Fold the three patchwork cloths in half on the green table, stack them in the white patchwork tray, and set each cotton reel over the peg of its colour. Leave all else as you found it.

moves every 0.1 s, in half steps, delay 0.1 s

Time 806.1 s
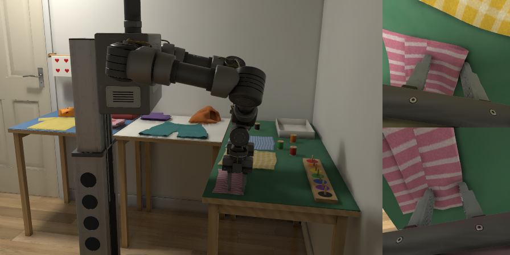C514 R544646563499600500598500482036e543540514 L552646609500600500598500482039e547541658

R497506500501500499496 L497506500499500499493
R496506499 L497506500
R497506500500500500495 L500506500499500499496
R496506499 L497508500
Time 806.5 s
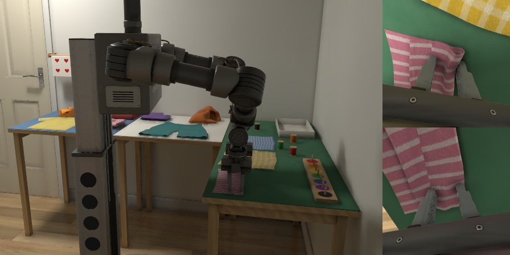C514 R543646563500600500598500482028e543541513 L551646609500600500598500482029e547542659

R497506500499500499496 L497506500500500500495
R496506499 L497506500
R496506499500500500495 L497506500500500497496
R496506499
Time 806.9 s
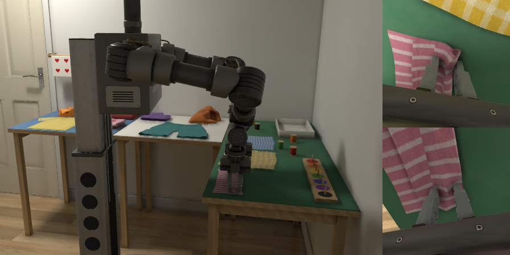C514 R542646563500600500598500483020e543541514 L550646609499600500598500482020e547542659

R497506500500502500495 L497508500499500499495
R494506500 L496508502
R497506500500500500495 L497506500500500500496
R496506499 L496506502
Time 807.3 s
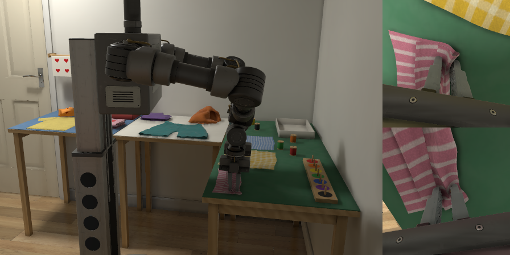C514 R541646563500600500598500482011e543541514 L550646609500600500598500482012e547542659

R497506500500500500494 L496506502499500499494
R492506500500500500495 L493506502499500499494
R493506502500500500495 L493508502
R494506500
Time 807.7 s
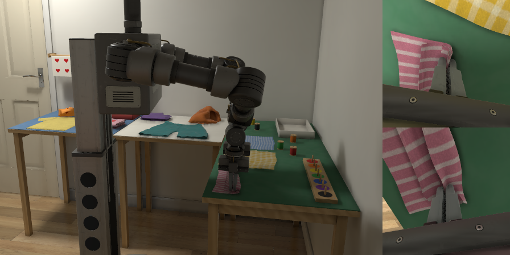C514 R541646563500600500598500482003e543541514 L549646609501600499598499482003e547542660

hold
L496506502
R497506500500500500500
hold
L496508502
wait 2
R499502499 L497502503
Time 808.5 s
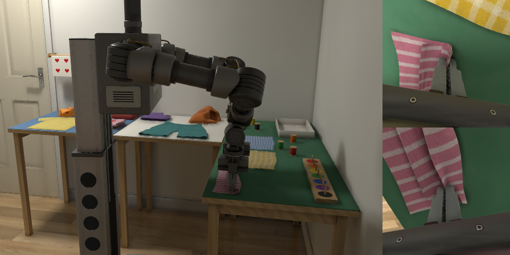C514 R540646563500600500598500482002e543541514 L549646609501600499598499482003e547542660

R500498500 L499498501501498501500
L499496501
R500498500 L499496501501498501500
R499498499
hold
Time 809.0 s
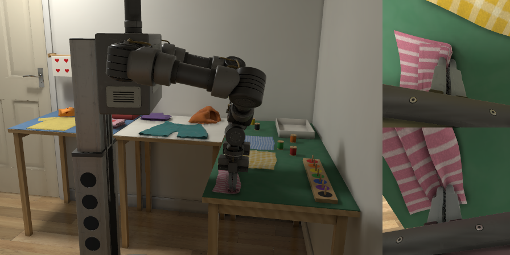C514 R540645563500600500598500482002e543541514 L549645609500600500598500483003e547542660

hold
hold
R499490499 L499492501
R497480500 L497480500
R496466502 L494468500
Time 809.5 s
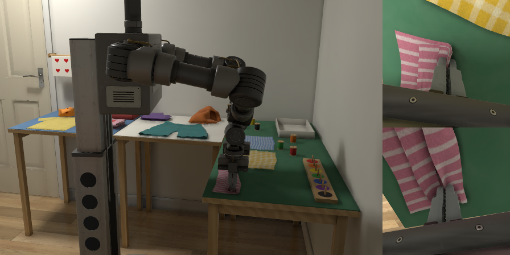C514 R540644563500600500598500482002e543539513 L548644609500600500598500483003e547541660

R493460502 L492460500
R492456500 L492456500500502500500
R490456502 L489456501
R487456502 L486456501
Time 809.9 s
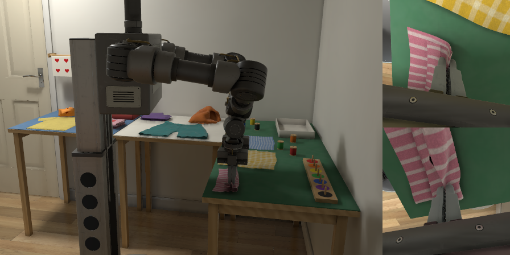C514 R539637564500600500598500482002e544534512 L547637609500600500598500482003e548535662

R486456504 L483456501
R480458504 L480458501
R478460504 L478460504
R476462503 L475460504e502466504
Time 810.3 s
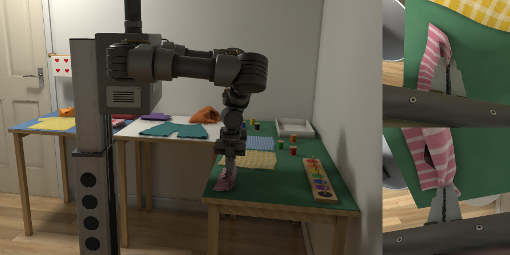C514 R536628564500600500598500482002e544528512 L544629610500600500598500482003e548530663

R478462504 L476462506
R482470502 L480470504
R486478504 L485478502
hold
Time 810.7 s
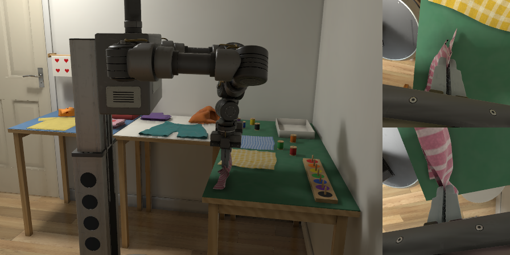C514 R532622565500600500598500482002e544524513 L540622611500600500598500482003e548525664

R497496500
hold
hold
hold
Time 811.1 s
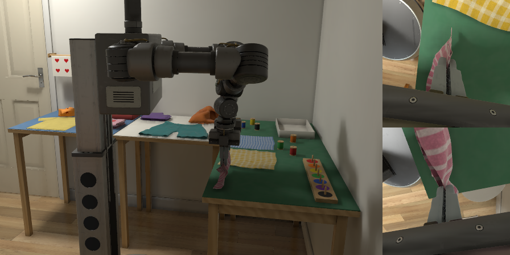C514 R532621565500600500598500482002e544523513 L539621611500600500598500482003e548525664

hold
hold
hold
hold
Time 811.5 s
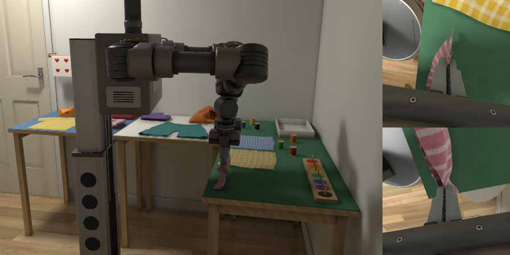C514 R532621565500600500598500482002e544523513 L539621611500600500598500482003e548525664

hold
R493502502 L494500500
R486504504 L489504501
R478506504 L482506502
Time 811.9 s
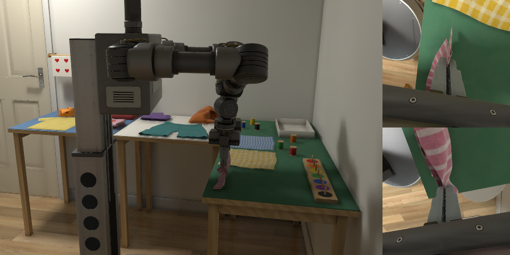C514 R531621565500600500598500482002e544524514 L538621611500600500598500482003e548525664

R475508504 L478508504
R472510504501500499500 L476510506
R475514504 L476514506
R485518502 L485520502
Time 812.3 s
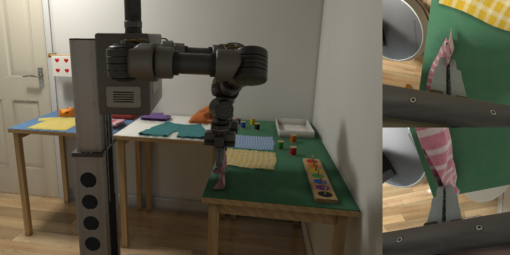C514 R526623566500600500598500482002e544526516 L534623611500600500598500482003e548527664

R496524502 L494524500
R507526498 L508526500
R515528498e500512497 L515526498
R520524496e498512496 L520524496
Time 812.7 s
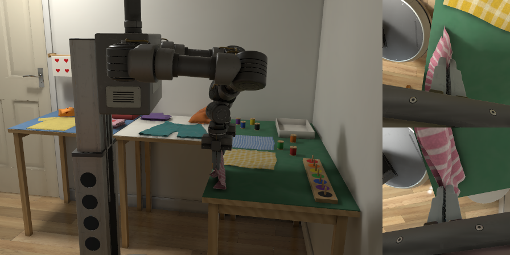C514 R526627566500600500598500482002e544530516 L534627612500600500598500482003e548531663

R521524497e498512496 L521524497
R522522496e498516490 L521522497
R522522496 L521522497
R522520496 L522520496
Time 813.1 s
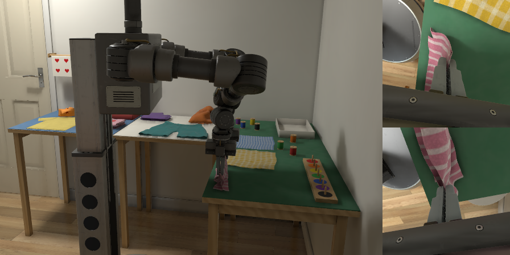C514 R529631565500600500598500482002e544532515 L537631611500600500598500482003e548533663

R521520497 L522520496
R522520496 L522522496
R522522496 L522522496
R522522496 L522522496
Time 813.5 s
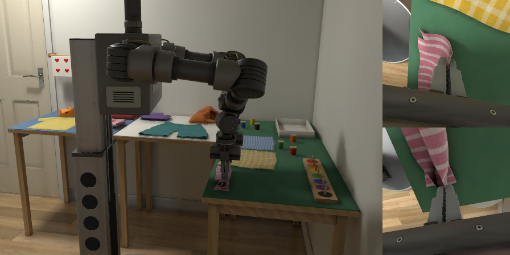C514 R534636565500600500598500482002e543535513 L542636610500600500598500482003e547537662

R522522496 L522520496
R521522497 L522520496
R521520497 L521520497
R521520497 L520522496
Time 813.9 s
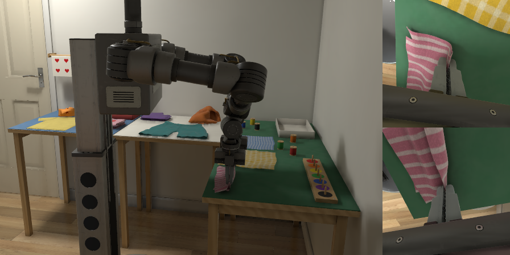C514 R538640564500600500598500482002e543538513 L547640609500600500598500482003e547539661

R521520497 L520522496
R517518496 L517518496
R513514498 L513512498
L506506500
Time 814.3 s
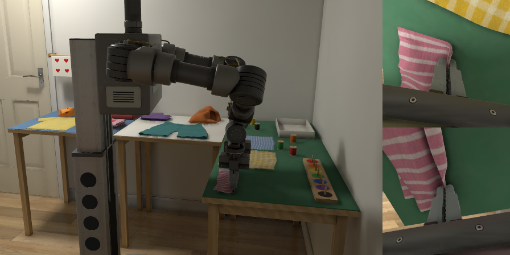C514 R542644563500600500598500482002e543540513 L550644609500600500598500482003e547541660

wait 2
L501500501
hold
R499500501500498497500 L500500500500498497500
R499498501500498492500 L500500500500498492500
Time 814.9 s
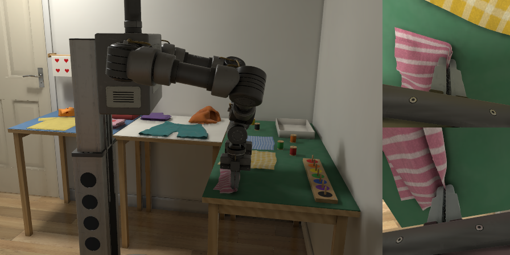C514 R543644563501600500598499482002e543540513 L551644609500600500598500482003e547542660

R499498501498500485500 L500498500498500485500e500494506
R500500500497500476500 L500498500496500478500
R500500500497500473500 L501496499496500475500
R499500499496500472500 L500498500494500473500
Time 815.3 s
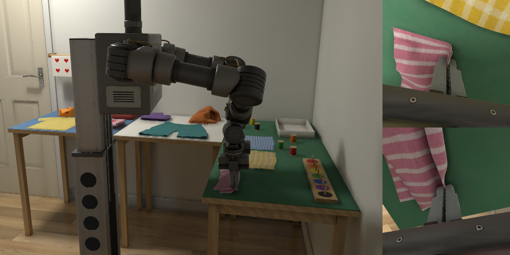C514 R543644563512599498598488483002e543540515 L551644608511599498598489483003e547542661

R499498501496500475510 L500498500496500472503
R497498500494500476505 L499498501496500472500
R494496500498500482519 L494496500497500479518
R489494501498500490500 L489494501
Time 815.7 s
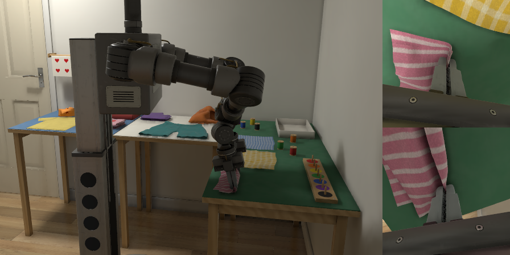C514 R542643563527596496595472483004e543541521 L551644609528596495594472483003e546543662

R483492501498500496520 L483492501500500497523
R482492502 L482492502
R480492504500500500500 L482492505
R480492504 L480492504
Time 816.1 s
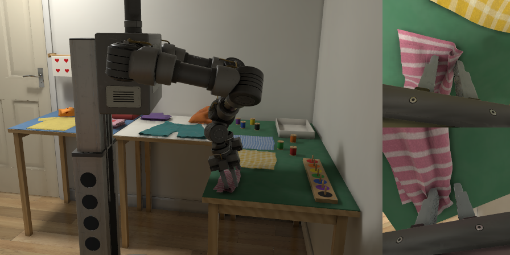C514 R539642564530595495594469484026e543541523 L548642609531595495594469483026e546543661

R483490504 L482490502
R485488502500500503500 L483488501500500503500
R489486501500500506500 L487486502500500506500
R492484500500500508500 L493484502500500508500e503478497
